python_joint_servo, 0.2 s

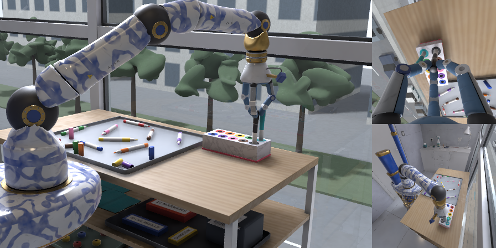R joints 24 50 18 48 -13 79 -157, 657 -177 928, 8 0 -100, -82 56 -7, 10, tips 0 -14 146, 11 6 146, -11 6 146. Torso joints 428. Base. Camera -383 -937 1222, 68 69 -25, 71 -70 2
arm.servo_j([0.426, 0.869, 0.311, 0.840, -0.222, 1.378, -2.739])
arm.gripper.move(0.010)
arm.move_thumb(0.000, -0.014, 0.146)
arm.move_index(0.011, 0.006, 0.146)
arm.move_middle(-0.011, 0.006, 0.146)
torso.move(0.428)
base.move(0.000, 0.000, 0.000)

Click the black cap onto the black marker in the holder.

arm.servo_j([0.428, 0.871, 0.311, 0.853, -0.222, 1.363, -2.737])
arm.gripper.move(0.000)
arm.move_thumb(0.000, -0.005, 0.141)
arm.move_index(0.000, 0.000, 0.140)
arm.move_middle(-0.001, -0.001, 0.140)
